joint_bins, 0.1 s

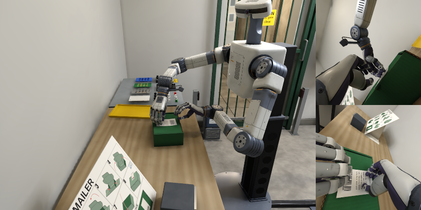R joints 72 23 -85 92 69 -51 7, 550 49 941, 1 1 -100, 47 88 2, 25, tips 16 28 123, 21 68 125, 4 68 124, -13 72 122, -28 74 109. L joints 26 28 -84 119 109 87 -112, 459 52 966, 87 23 -43, -48 25 -84, 16, tips 13 -31 124, 21 -62 125, 3 -63 125, -13 -63 122, -27 -65 109. Torso joints 743. Base. Camera 660 1113 1528, -8 -91 -42, -99 10 -3

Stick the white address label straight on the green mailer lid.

128 128 128 128 128 128 128 83 128 128 128 128 128 128 128 128 128 128 128 128 128 128 128 130 143 132 136 135 117 143 43 128 128 128 128 128 128 128 128 128 128 128 128 128 128 128 128 128 128 128
